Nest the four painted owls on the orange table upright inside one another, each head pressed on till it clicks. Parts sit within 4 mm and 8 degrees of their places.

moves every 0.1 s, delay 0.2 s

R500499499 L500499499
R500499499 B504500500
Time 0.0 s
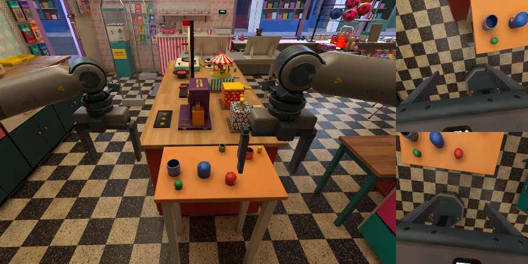C536 R540596332500600500600500499128e621539308 L431606355500600500600500499128e361551308

B513500500
B526500500
B537500500
B544500500
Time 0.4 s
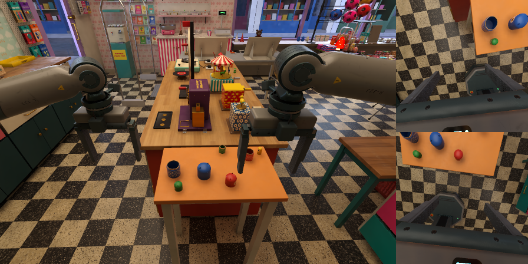C536 R540596333500600500600500499128e621539308 L431605356500600500600500499128e361551308

B546500500
B544500500
B537500500
B526500500
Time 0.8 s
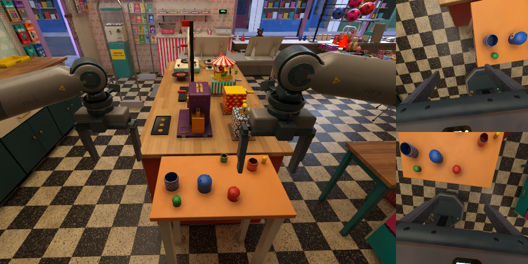C536 R540596332500600499600500499128e620539305 L431606355500600499600500499128e362551305

B512500500
hold
hold
hold
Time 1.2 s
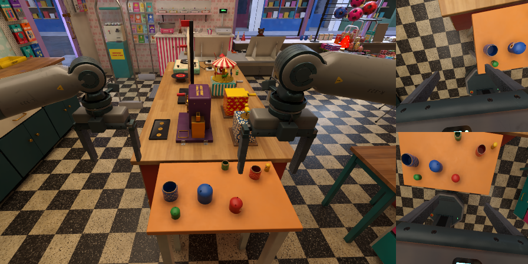C537 R540596331500600499600500499128e621539306 L431606354500600499600500499128e361551306

hold
hold
hold
hold
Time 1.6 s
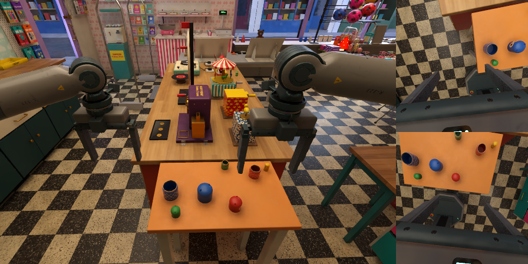C536 R540596332500600500600500499128e621539308 L431606355500600500600500499128e361551308

hold
R503503503500500500460 L495499498
R506508511500501500460 L488500499
R512516522500502500460 L476500500
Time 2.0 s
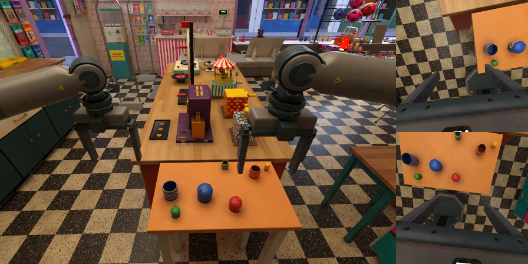C536 R540596332500600500600500499128e621539308 L431606355500600500600500499128e361551308

R517523532500502500460 L465499500
R523529541500503500460 L453499499
R527532548501503500487 L445499498
R529534552501504500500e503522501 L444499498
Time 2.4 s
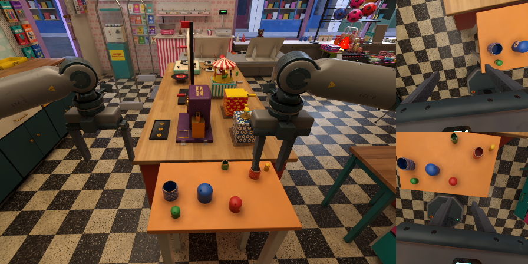C536 R544601339500600499600500497046e622542308 L424606355500600500600500499128e358552305

R530535554501504500500e501520502 L448499498
R531535555501504500500 L459499499
R531536556501504499500 L471499499
R532536556502504499500 L483499499
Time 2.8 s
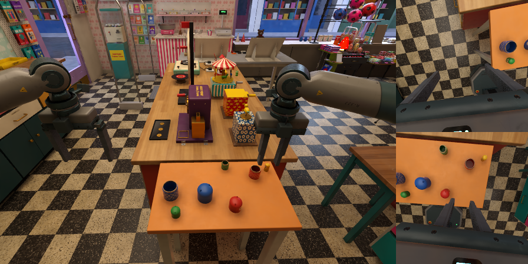C536 R553612355500600499600500493042e623549308 L407606355500600500600500499128e350553296

R531537555502504499500
R530538554502504500500
R529539553502504500500
R527540549502504500500
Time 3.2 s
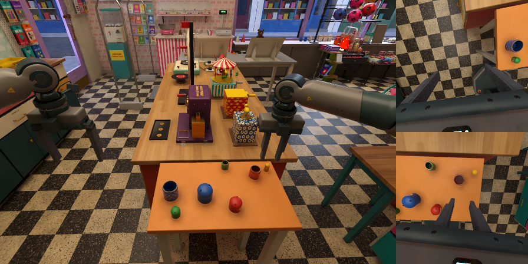C536 R562623372500600499599500489042e621555310 L401606355500600500600500499128e347553291

R524539543
R518534532501503499500
R512527521
R506519511
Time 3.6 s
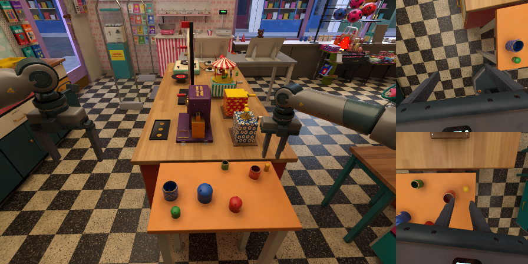C536 R571636387500600499599500485042e616562314 L401606355500600500600500499128e347553291

R503513505
hold
R500504500
R500501499501500500500
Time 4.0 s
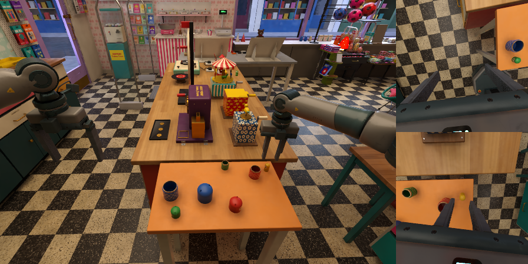C536 R573642391500600499599500484042e613566316 L401606355500600500600500499128e347553291

R500500499
hold
hold
hold
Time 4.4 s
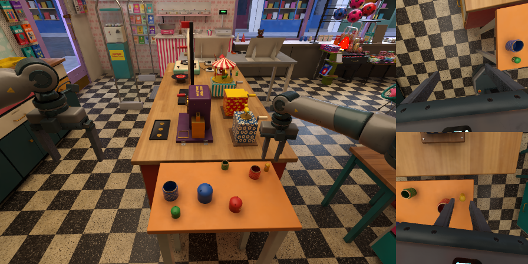C536 R573643391500600500599500484042e613566316 L401606355500600500600500499128e347553291

hold
R501498498 L501498498
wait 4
R501503499
R501507500
R501514501
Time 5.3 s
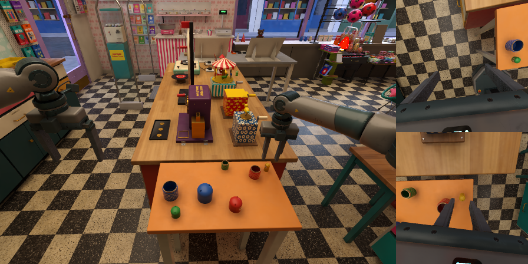C536 R573643391500600500599500484042e613566316 L401606355500600500600500499128e347553291

R501519501
R501522500
R501522499
R501517499
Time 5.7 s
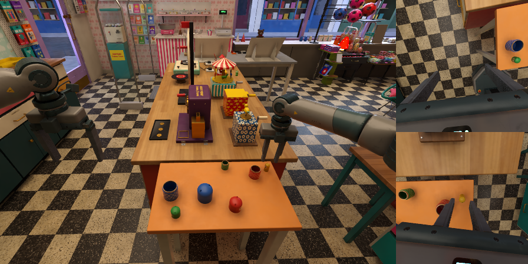C536 R573646391500600500599500484042e612568316 L401606355500600500600500499128e347553291

R501512499
hold
R500503499
hold
